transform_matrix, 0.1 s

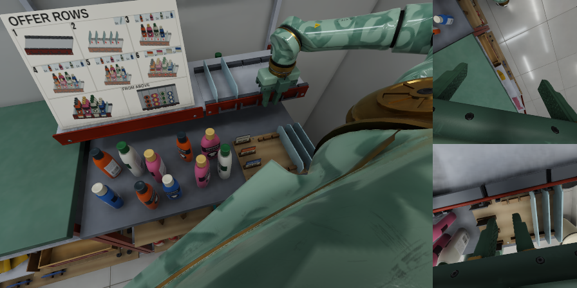R 329 -491 999, 0 -1 -100, -44 -90 1, 24. L 324 379 1350, 1 0 -100, -43 90 0, 110. Base. Head -41 56. Camera 91 -46 1455, 42 -36 -83, -66 -75 0
right matrix: 0.899 -0.438 0.005 0.329 -0.438 -0.899 -0.011 -0.491 0.009 0.008 -1.000 0.999; gripper: 0.024
left matrix: -0.902 -0.431 0.006 0.324 -0.431 0.902 0.005 0.379 -0.008 0.001 -1.000 1.350; gripper: 0.110
base: 0.000 0.000 0.000
head: -0.717 0.986

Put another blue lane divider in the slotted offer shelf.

right matrix: 0.899 -0.438 0.002 0.283 -0.438 -0.899 -0.006 -0.500 0.005 0.005 -1.000 0.963
left matrix: -0.902 -0.431 0.007 0.324 -0.431 0.902 0.005 0.379 -0.009 0.002 -1.000 1.350
